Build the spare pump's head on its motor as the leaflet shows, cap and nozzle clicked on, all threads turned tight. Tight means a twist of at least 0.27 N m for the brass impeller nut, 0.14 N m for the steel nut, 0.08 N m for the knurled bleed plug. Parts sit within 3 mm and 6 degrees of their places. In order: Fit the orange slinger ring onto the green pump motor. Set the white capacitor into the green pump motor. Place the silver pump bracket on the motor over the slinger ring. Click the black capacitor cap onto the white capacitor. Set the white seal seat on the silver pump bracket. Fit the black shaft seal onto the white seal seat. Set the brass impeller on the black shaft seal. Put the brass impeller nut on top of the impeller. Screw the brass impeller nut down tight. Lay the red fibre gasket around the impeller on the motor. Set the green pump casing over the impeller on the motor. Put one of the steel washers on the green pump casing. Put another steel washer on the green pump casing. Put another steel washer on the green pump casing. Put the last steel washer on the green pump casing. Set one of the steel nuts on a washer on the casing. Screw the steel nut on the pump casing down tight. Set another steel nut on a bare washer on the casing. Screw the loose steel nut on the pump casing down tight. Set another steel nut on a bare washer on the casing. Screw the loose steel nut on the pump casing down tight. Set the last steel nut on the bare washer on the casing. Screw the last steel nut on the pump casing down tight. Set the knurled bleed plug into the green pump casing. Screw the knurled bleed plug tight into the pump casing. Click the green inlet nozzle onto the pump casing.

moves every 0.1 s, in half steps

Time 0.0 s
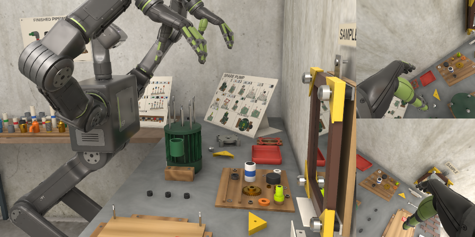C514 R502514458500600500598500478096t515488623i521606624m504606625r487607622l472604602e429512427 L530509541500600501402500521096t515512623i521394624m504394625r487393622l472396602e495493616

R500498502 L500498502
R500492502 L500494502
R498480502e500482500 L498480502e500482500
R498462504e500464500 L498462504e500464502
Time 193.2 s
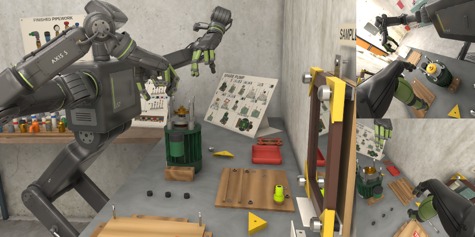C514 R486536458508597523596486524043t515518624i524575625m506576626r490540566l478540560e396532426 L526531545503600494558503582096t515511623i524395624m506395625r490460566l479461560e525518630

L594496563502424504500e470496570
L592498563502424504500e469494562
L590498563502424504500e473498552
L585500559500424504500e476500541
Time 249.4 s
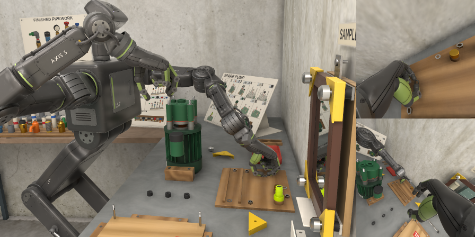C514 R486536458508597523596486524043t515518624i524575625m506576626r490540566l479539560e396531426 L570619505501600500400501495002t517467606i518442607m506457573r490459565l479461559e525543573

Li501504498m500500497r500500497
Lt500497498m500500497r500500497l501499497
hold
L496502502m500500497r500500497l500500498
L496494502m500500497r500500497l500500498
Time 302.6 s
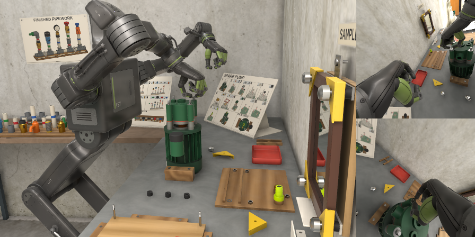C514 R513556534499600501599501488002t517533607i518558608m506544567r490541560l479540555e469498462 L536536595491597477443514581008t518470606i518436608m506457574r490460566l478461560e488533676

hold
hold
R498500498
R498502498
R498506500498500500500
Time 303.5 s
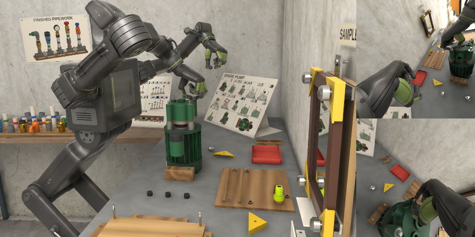C514 R513558534499600499599501488002t517533607i518558608m506544567r490541560l479540555e470498463 L536536595491597477443514581008t518470606i518436608m506457574r490460566l478461560e488533676

hold
R496500500
hold
R498498498
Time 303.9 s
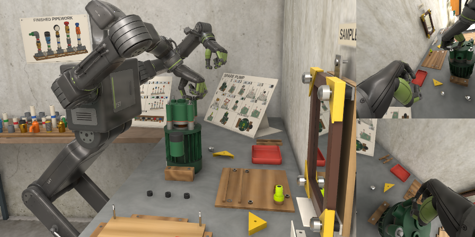C514 R513558534499600499599501488002t517533607i518558608m506544567r490541560l479540555e470499463 L536536595491597477443514581008t518470606i518436608m506457574r490460566l478461560e488533676

hold
Ri501498499m500500501
Rt500501500i500499500
Rt500499500i500501500m500500499
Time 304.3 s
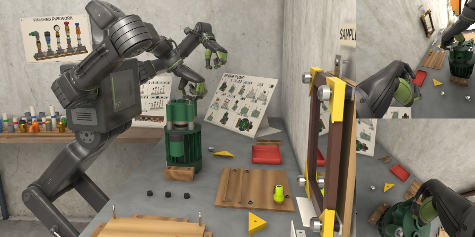C514 R513558534499600499599501488002t517533607i518558608m506544568r490541560l479540555e470499463 L536536595491597477443514581008t518470606i518436608m506457574r490460566l478461560e488533676

Rt500496501i499503500m500500499
Rt500495500i499505500
Rt500497500i499505500m500500502r500500502l500500502
Rt500500499m500500505r500500503l500499503
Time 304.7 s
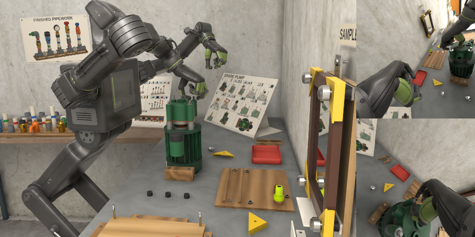C514 R513558534499600499599501488009t517529607i518563608m506544568r490541561l479540555e470499463 L536536595491597477443514581008t518470606i518436608m506457574r490460566l478461560e488533676

Rm500500506r500501503
R498496498m500500505r500500502l500499503
R498482498m500500502r500500502
R500466492500502500500t500496500i500504500m500500502
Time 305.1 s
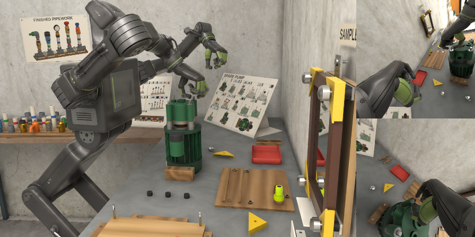C514 R513556534499600499599501488008t517530607i518564608m506543573r490541564l478539559e469498463 L537536595491597477443514581008t518470606i518436608m506457574r490460566l478461560e488533676

R508462460500516498500r500500502e475482485
R520468423500532498500r500499501e466486470
R528482394500546500500r500499501e466496464
R531498380500558500500
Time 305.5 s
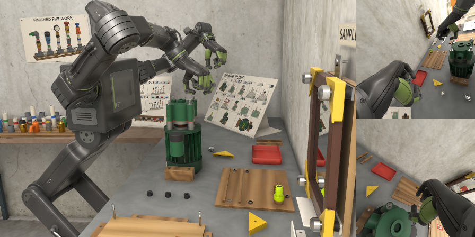C514 R517551517499600499592500462014t517527607i518568608m506543574r490540566l478539559e463496457 L536536595491597477443514581008t518470606i518436608m506457574r490460566l478461560e488533676

R532522382500568500500
R530544390500574500500
R527570404500578500500
R523588417498576500500e532534508
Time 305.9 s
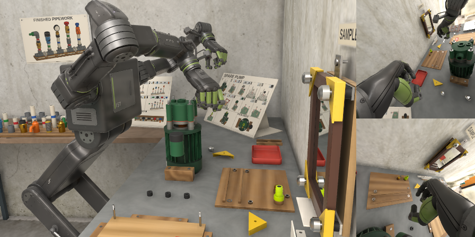C514 R523562495499600500559501419014t517527607i518568608m506543574r490540566l478539559e463501453 L536536595491597477443514581008t518470606i518436608m506457574r490460566l478461560e488533676

R520600425498576500500e541542514
R520604427498576500500e543554512
R518604429498572500500e541562510
R518604429500568500500e536570508
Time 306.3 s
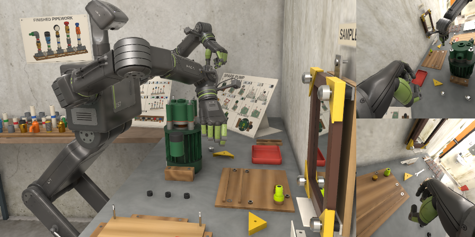C514 R527585479498600499508499400014t517527607i518568608m506543574r490540566l478539559e471512455 L537536595491597477443514581008t518470606i518436608m506457574r490460566l478461560e488533676

R518604429500564498500e530572506
R516600431498558498500e527572509
R513588443498546500500e523566511
R510574457500532500500e517556509
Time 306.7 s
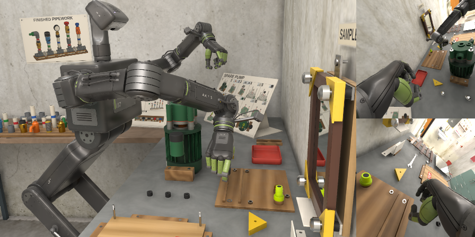C514 R531605466498600499470498405014t517527607i518568608m506543574r490540566l478539559e477527457 L537536595491597477443514581008t518470606i518436608m506457574r490460566l478461560e488533676

R505556476500516498500e510538507
R499540490
R498518496500500500500
hold
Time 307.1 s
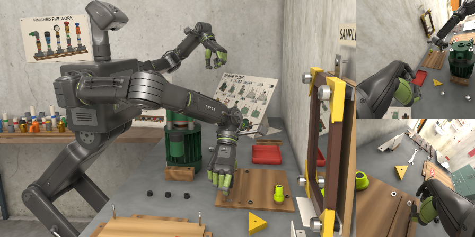C514 R531613463498600499465498406014t517527607i518568608m506543574r490540566l478539559e479533458 L536536595491597477443514581008t518470606i518436608m506457574r490460566l478461560e488533676

hold
R498498500
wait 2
R498510500
R498520500
R498528500
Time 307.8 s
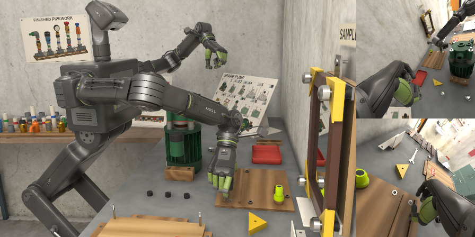C514 R531615464498600499466498406014t517527607i518568608m506543574r490540566l478539559e479535458 L536536595491597477443514581008t518470606i518436608m506457574r490460566l478461560e488533676

R498530500
R498526500
R498520500
hold
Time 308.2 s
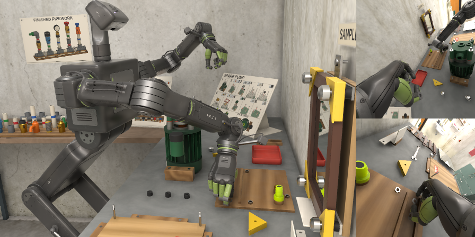C514 R531621464498600498466498406014t517527607i518567608m506543574r490540566l478539559e480538459 L537536595491597477443514581008t518470606i518436608m506457574r490460566l478461560e488533676

hold
Rt500505500i500495500
hold
hold
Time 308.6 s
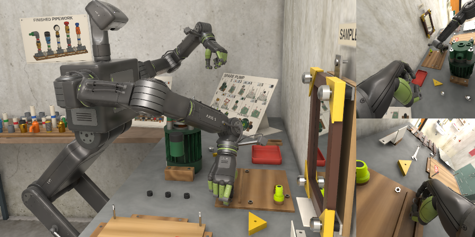C514 R531621464499600498466498406009t517529606i518564607m506543574r490540566l478539559e480539459 L536536595491597477443514581008t518470606i518436608m506457574r490460566l478461560e488533676

Ri500496501
Ri500496501
Rt500502500i500496501
Rt500503500i500495500
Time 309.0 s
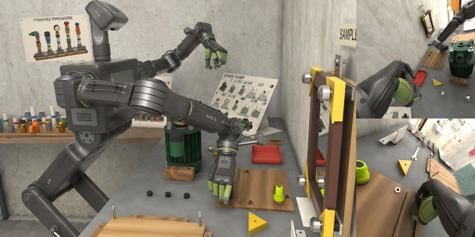C514 R531621464499600498465498406006t517532607i518561608m506543574r490540566l478539559e480539459 L536536595491597477443514581008t518470606i518436608m506457574r490460566l478461560e488533676

R498504500t500503500i500495500
Rt500503500
Rt500501499i500499499
Rt501503498i501497498m500500497r500500497l501501498
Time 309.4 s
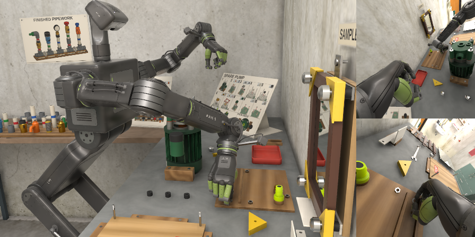C514 R531621463499600498465498406003t517533607i518559608m506543574r490540566l478539559e480539459 L536536595491597477443514581008t518470606i518436608m506457574r490460566l478461560e488533676

hold
Ri501496499m500500497r500500497l501501497
Rm500500497r500500497
hold
Rm500500497r500500497l500500498
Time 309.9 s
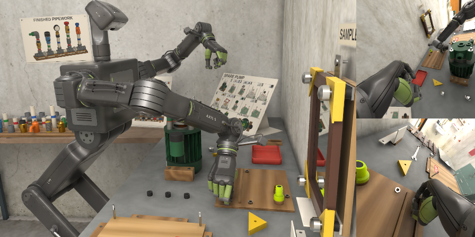C514 R531621463499600498465498406003t517533606i519559607m506544569r490540561l479540556e480539459 L536536595491597477443514581008t518470606i518436608m506457574r490460566l478461560e488533676

hold
R498502500m500500497r500501497l500500498
R498494500
R498486500
R498474500m500501498r499501499l500501499
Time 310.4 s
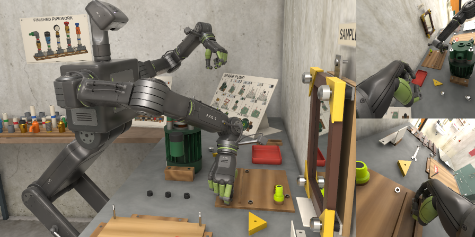C514 R531620464498600499466498406003t517533606i519559608m506544566r490541558l479540553e480538459 L537536595491597477443514581008t518470606i518436608m506457574r490460566l478461560e488533676

R496460502500498500500
R489436513500490500500e491456490
R477414523502480502500t501502499i500497499m500500501e483434485
R468396538502466506500m500500502r500500501l501500501
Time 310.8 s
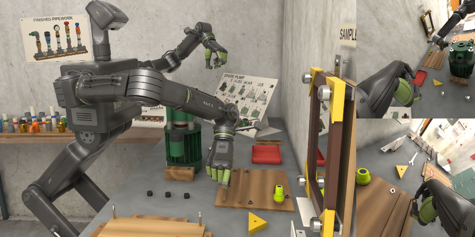C514 R530610466498600499470498404003t517533606i519559608m506545565r490542558l478541553e477529456 L537536595491597477443514581008t518470606i518436608m506457574r490460566l478461560e488533676

R461390548500454508500r500500502
R459388554500446508500t500502499m500500502l501499502
R457386554501442510500e466424492
R457386554499438510500t500503499i501496498e462424496
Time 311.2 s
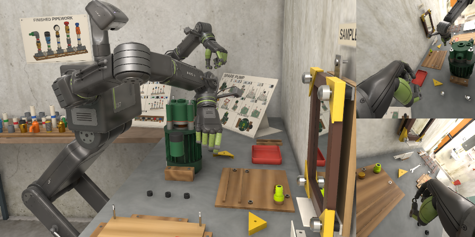C514 R521584478492600498511499401003t518533607i518559608m506544567r490542560l479540555e470513453 L536536595491597477443514581008t518470606i518436608m506457574r490460566l478461560e488533676

R457388554499436510500t500504498m500500499r500500499l500500499e456416504
R457390556497436510500i501495497l500501498e453414513
R453394561495434510500m500500498r500501498e453426511
R446408571494432508500e460444510
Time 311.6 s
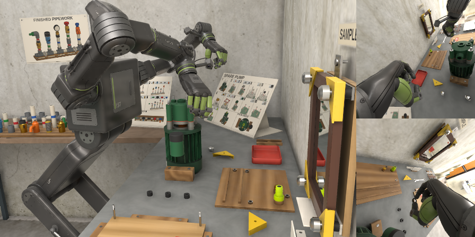C514 R512560490488599490556499417003t517533607i518558608m506544566r490542559l478541553e460495455 L536536595491597477443514581008t518470606i518436608m506457574r490460566l478461560e488533676

R436428582494432508500i501495498e469456514
R427456594492436508500e485462525
R423482598492444506500m500500499e502468538
R429498590494456504500e510472543
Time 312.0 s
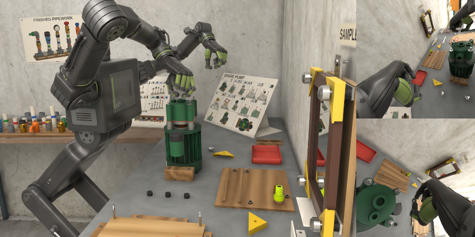C514 R498549510490597479588499452003t517533607i519558608m506544565r490542558l478541553e456486460 L536536595491597477443514581008t518470606i518436608m506457574r490460566l478461560e488533676

R440506575498466504500
R462514546500480502500
R483520521
R494516506
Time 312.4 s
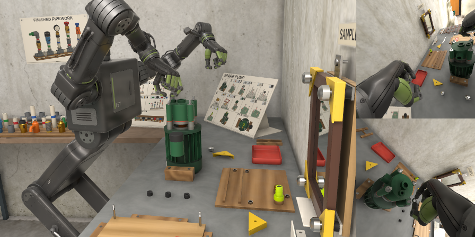C514 R490552521492597476595499467003t517533607i519558609m507544564r490542558l478541553e459484467 L536536595491597477443514581008t518470606i518436608m506457574r490460566l478461560e488533676

R498506500500500502500t501502499i500496498m500500501
Rm500500502r500499501l500499501
Rm500500503r500499502
hold
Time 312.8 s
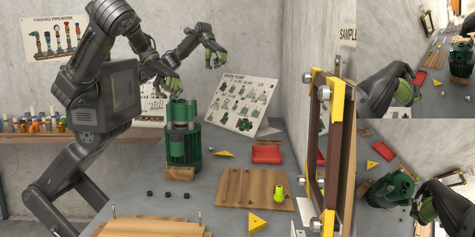C514 R489553521492597476595500467003t518533607i518558608m507544566r490541559l478540553e460484468 L536536595491597477443514581008t518470606i518436608m506457574r490460566l478461560e488533676

hold
hold
hold
R500500498
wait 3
R500500498
R502502498
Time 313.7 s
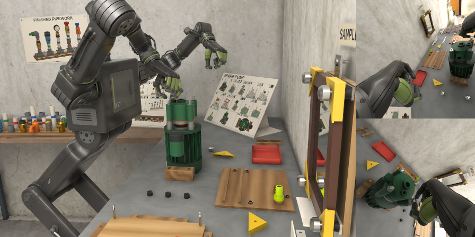C514 R490553521491597476595500467003t518533607i518558608m507544567r490541560l478540554e460484468 L536536595491597477443514581008t518470606i518436608m506457574r490460566l478461560e488533676

R502504498
hold
R498502498502500500500
hold
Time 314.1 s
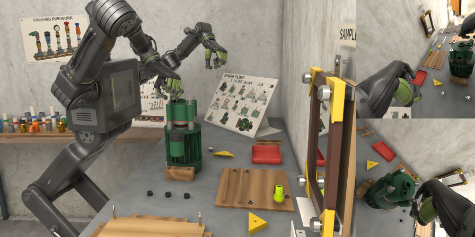C514 R490554521491597476595500467003t518533607i518558608m507544567r490541560l478540554e460485467 L536536595491597477443514581008t518470606i518436608m506457574r490460566l478461560e488533676

hold
hold
R498500496
hold
hold
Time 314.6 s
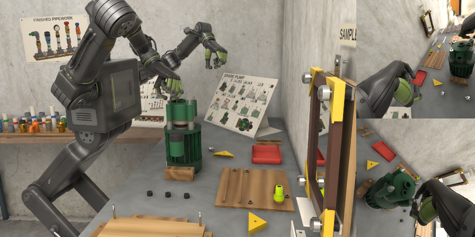C514 R490554521491597477595500467003t518533607i518558608m507544567r490541560l478540554e460485467 L536536595491597477443514581008t518470606i518436608m506457574r490460566l478461560e488533676

R496500498
hold
R498498498
hold
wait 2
